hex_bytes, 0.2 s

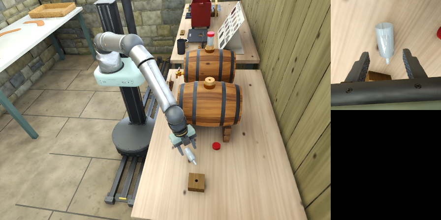R 31 797 552, 22 97 -9, 91 -17 39, 56. Base. Camera 868, -7 69 72, 100 10 0

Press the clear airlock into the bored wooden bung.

8008008008008008007DA800800800
